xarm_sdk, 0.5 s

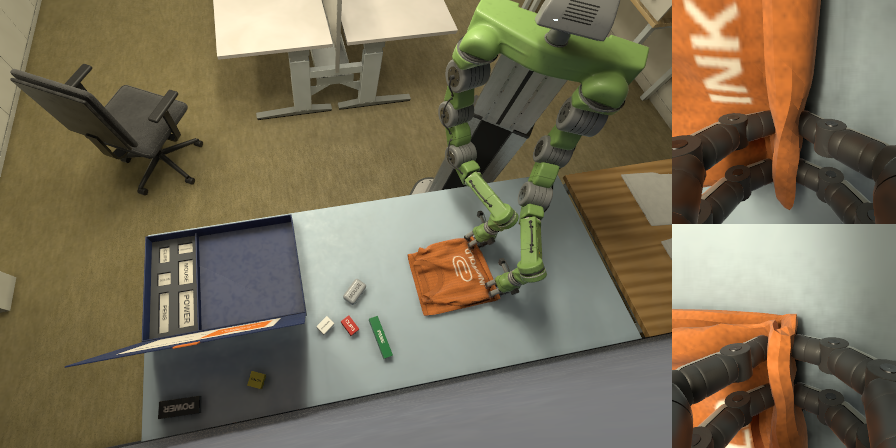R 386 132 19, 6 -7 -100, -66 74 -9, 7, tips 18 -13 144, 18 10 143, -18 11 144, -18 -11 144. L 543 273 21, 8 -9 -99, -65 75 -12, 7, tips 18 13 145, 18 -11 143, -18 -10 144, -18 12 144. Base. Camera 1197 -141 1459, -38 -18 -91, -47 88 2
right.set_servo_cartesian([385.5, 131.9, 19.4, -174.6, -0.1, -138.4])
right.set_gripper_position(49)
right.move_thumb(18.2, -13.1, 143.8)
right.move_index(18.4, 10.1, 143.0)
right.move_middle(-18.4, 10.9, 143.6)
right.move_ring(-18.4, -11.3, 143.7)
left.set_servo_cartesian([543.5, 272.5, 21.1, -173.1, 0.0, -138.9])
left.set_gripper_position(50)
left.move_thumb(18.1, 12.9, 144.6)
left.move_index(18.4, -10.6, 143.2)
left.move_middle(-18.4, -10.5, 143.6)
left.move_ring(-18.4, 12.0, 144.2)
base.move(0.0, 0.0, 0.0)

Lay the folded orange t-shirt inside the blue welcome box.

right.set_servo_cartesian([388.2, 127.8, 17.0, -174.7, -0.3, -138.5])
right.set_gripper_position(0)
right.move_thumb(18.1, 10.6, 131.5)
right.move_index(18.4, -22.2, 122.9)
right.move_middle(-18.4, -22.9, 123.3)
right.move_ring(-18.4, 23.4, 122.4)
left.set_servo_cartesian([546.8, 267.4, 17.8, -173.1, 0.0, -138.8])
left.set_gripper_position(0)
left.move_thumb(18.1, -11.3, 132.4)
left.move_index(18.4, 19.6, 126.1)
left.move_middle(-18.4, 21.2, 125.7)
left.move_ring(-18.4, -20.4, 125.1)
base.move(0.1, 0.1, 0.0)
